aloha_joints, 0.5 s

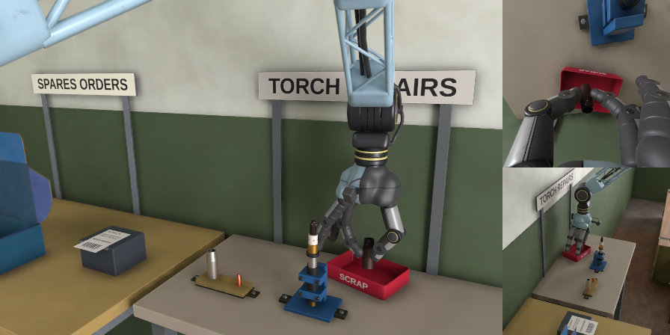R joints 4 60 28 79 -33 48 -70, 842 184 80, 0 0 -100, -23 97 0, 12, tips 0 -18 174, 30 95 177, 0 17 178, -30 95 177. Torso joints 499. Camera 204 -315 456, 57 79 -25, 81 -59 -3
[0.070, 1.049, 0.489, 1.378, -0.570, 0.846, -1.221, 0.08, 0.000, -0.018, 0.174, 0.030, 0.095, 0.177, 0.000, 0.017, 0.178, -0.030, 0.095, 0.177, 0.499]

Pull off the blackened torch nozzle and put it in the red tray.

[0.070, 1.084, 0.493, 1.372, -0.598, 0.826, -1.204, 0.00, 0.000, 0.005, 0.163, 0.030, 0.096, 0.176, 0.000, -0.021, 0.155, -0.030, 0.096, 0.176, 0.499]
